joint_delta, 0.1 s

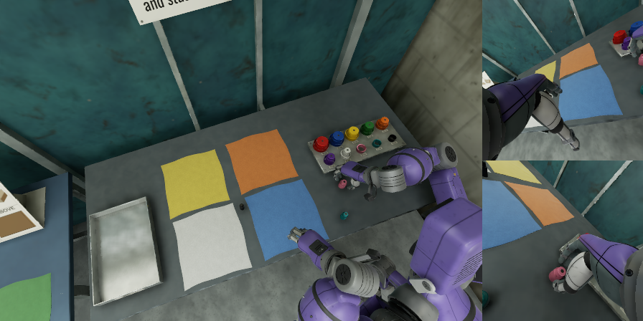R joints 149 35 -69 114 -104 104 -106, 550 -69 42, 0 0 -100, 100 0 0, 38, tips 15 20 124, 24 73 125, 6 74 125, -10 40 66. L joints 170 58 -61 111 99 -115 54, 451 236 176, 0 0 -100, -100 0 0, 96, tips 15 12 123, 21 -106 124, 4 -106 125, -13 -107 122. Torso joints 111. Base. Camera 440 429 989, 41 -23 -88, -61 -79 -8

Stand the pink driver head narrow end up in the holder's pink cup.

R500500500500500500500492t500504500i499496500m500496500r500500500 B500500500
